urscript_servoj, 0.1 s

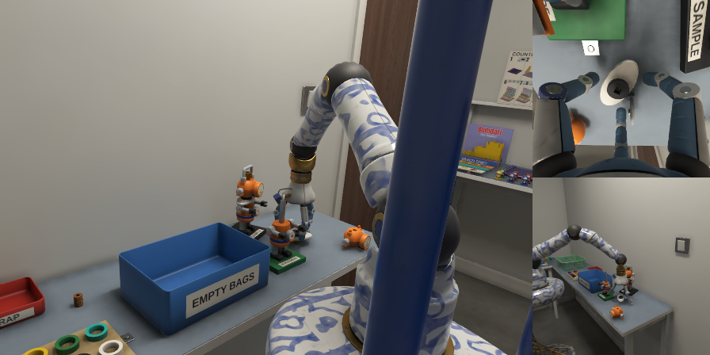R joints 15 53 -2 76 1 51 -5, 601 -164 843, -1 -1 -100, 98 -21 0, 70, tips 0 -44 147, 37 21 146, -37 21 146. Torso joints 538. Base. Camera -282 422 1305, 85 -45 -28, -46 -89 6
servoj([0.2672, 0.9295, -0.0382, 1.3229, 0.0253, 0.8931, -0.0914])
rq_move(129)
set_thumb([0.000, -0.044, 0.147])
set_index([0.037, 0.021, 0.146])
set_middle([-0.037, 0.021, 0.146])
set_torso([0.538])
set_base([0.000, 0.000, 0.0000])

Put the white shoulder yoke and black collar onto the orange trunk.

servoj([0.2685, 0.9493, -0.0376, 1.3273, 0.0259, 0.8674, -0.0926])
rq_move(145)
set_thumb([0.000, -0.039, 0.147])
set_index([0.033, 0.019, 0.146])
set_middle([-0.033, 0.019, 0.146])
